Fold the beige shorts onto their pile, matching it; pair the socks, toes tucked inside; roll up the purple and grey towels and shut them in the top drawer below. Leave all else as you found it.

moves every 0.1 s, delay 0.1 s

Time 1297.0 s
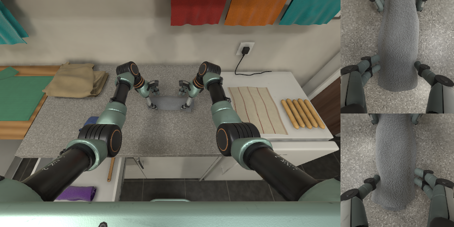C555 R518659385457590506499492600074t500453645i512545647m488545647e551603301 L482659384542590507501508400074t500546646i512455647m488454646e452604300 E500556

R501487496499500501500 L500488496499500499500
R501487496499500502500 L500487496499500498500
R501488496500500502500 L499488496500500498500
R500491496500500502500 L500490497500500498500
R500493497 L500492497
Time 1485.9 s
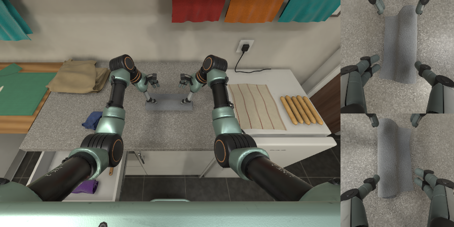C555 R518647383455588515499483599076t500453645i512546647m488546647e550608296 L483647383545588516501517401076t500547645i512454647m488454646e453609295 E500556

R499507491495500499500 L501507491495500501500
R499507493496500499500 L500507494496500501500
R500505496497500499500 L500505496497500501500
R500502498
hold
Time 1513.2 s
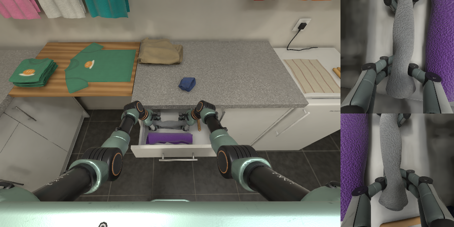C555 R519700372457588518499479598013t500479645i512509648m488509646e553614289 L483700371542589520501521402012t500520645i512491647m488490646e452615287 E500556

hold
R501500498
hold
Li500510495m500507497
Rt500502499i500500498m500503500 Lt500497498i500500498m500498499
Rt500488501i500519500m500521502 L499499498499500500500t500512500i500481500m500481501
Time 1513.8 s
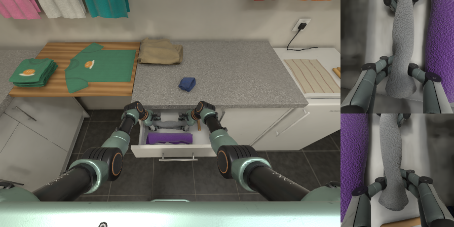C555 R519700372457588518499479598015t500478645i512510648m488510646e553614289 L483700371542589520501521402013t500520645i512490647m488489646e452615287 E500556

R501499498t500479501i500529500m500531501 Lt500522500i500474500m500470500
R501499498499500499500t500479501i500529499m500530500 Lt500523501i500471499m500471500
R500498498t500486500i500520498m500517499 L501498498t500516500m500482499
Rt500491500i500509499 Lt500506500i500490499m500493499
R499498497i500502499 Lt500501500
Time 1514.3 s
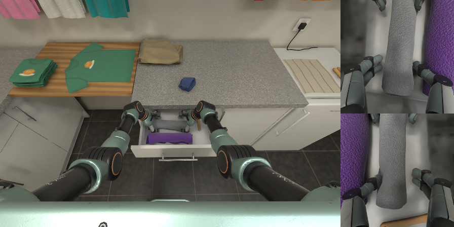C555 R519700371458589517499480598069t500456646i512543647m488542647e553614289 L483700371542589519501520402070t500545645i512458647m488458647e452615287 E500556

Lt500499500
L500498498499500500500
L500498498
Rt500500499 L500498498
R500498498499500500500
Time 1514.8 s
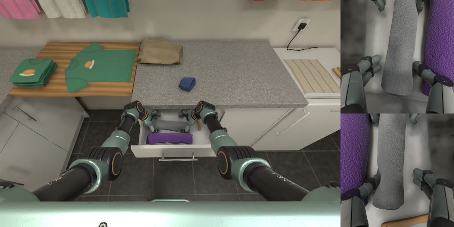C555 R519700371458589517499480598072t500454645i512542646m488543647e552615289 L483700370542589518501519402069t500544646i512458647m488458646e452615287 E500556

hold
R500498498t500501500
Rt500502501 L500498498
L500498498499500500500
R500498498
Rt500501500 L500498499
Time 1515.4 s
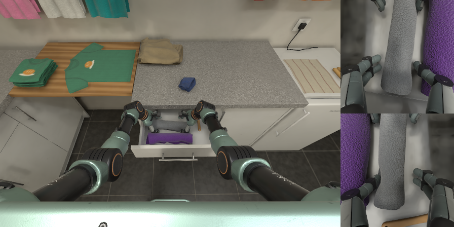C555 R519700371458589516499481598070t500456646i512542646m488543647e552615289 L483699370542589517501518402069t500544646i512458647m488458646e452615287 E500556

R500498499499500500500 L500498498
R500498499
hold
R500498498
R500498498 L500498498499500500500
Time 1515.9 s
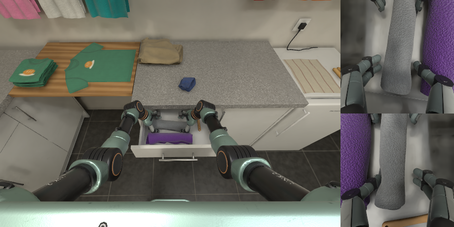C555 R519699371458589516499482598069t500456646i512542646m488543647e552614289 L483699370542589517501518402069t500544645i512458647m488458646e452615287 E500556

R500498498
hold
hold
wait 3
R500498498
hold
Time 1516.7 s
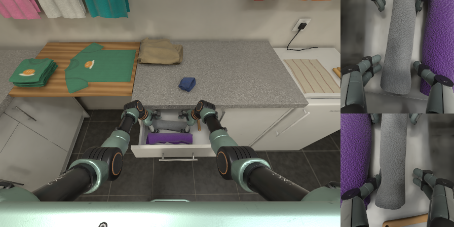C555 R519699370458589516499482598069t500456646i512542646m488543647e552615288 L483699370542589516501517402069t500544645i512458647m488458646e452615287 E500556

hold
hold
R500497497501500500500 L500497498502500500500
R501495495503500500500 L500495498504500500500
R500493494505500500500 L501492497506500500500
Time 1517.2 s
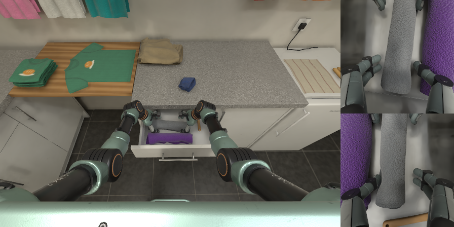C555 R519698369458589518499480598069t500456645i512542646m488543647e552617285 L483698370542589519501521402069t500544646i512458647m488458646e453617284 E500556

R500490494507500501500 L501489496507500500500
R500489495508500501500 L500489494507500500500
R500490495507500500500 L500490494507500500500
R500490496506500500500 L501490494506500500500
R500490495505500500500 L500489495505500500500
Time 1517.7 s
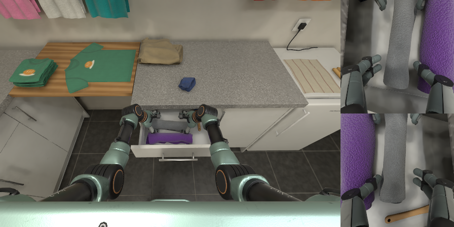C555 R519693368457586528499469595069t500456645i512542646m488543647e551622275 L483693368542586529501531405069t500544645i512458647m488458646e454622274 E500556

R501489495503500501500 L500489494503500499500
R500489494502499501500 L500490494502500499500
R501490494502499501500 L500490493502500499500
R500491494 L500490494502501499500
R500490494500500502500 L500490494
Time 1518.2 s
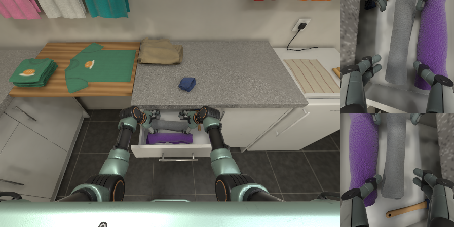C555 R519689366456584531498465594069t500456645i512542646m488543647e551625269 L483688365543584533501536407069t500544645i512458647m488458646e455625268 E500556

R500490494500499502500 L499490494500501499500
R501490494499499501500 L499490494499500498500
R501490494499499501500 L499491494498500499500
R501490494499500501500 L499490494499500499500
R502491493499500501500 L499490494499501499500
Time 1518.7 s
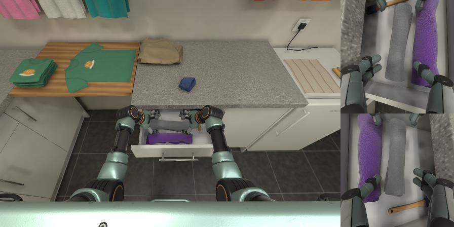C555 R520684363453583529498466594069t500456645i512542646m488543647e551626266 L483684363545584531501534406069t500544645i512458647m488458646e454626265 E500556

R501490493499500501500 L499490494
R501490493 L499491494499500500500
R501493495 L500493494499500500500
R501495496 L500495496
L500496498
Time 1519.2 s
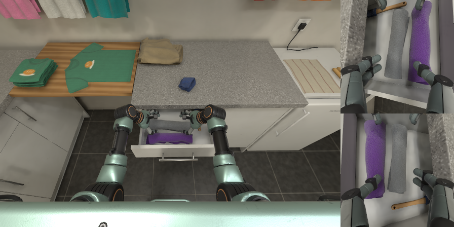C555 R520680360453583528499467594069t500456645i512542646m488543647e551626264 L483680360545584530501533406069t500544645i512458647m488458646e454626263 E500556

R500498499499500500500
hold
hold
R500493497501499501500t500504500i500496501m500496500 L499495497500500499500
R501487494503499501500t500505500i500495501m500495500 L498490494501500499500
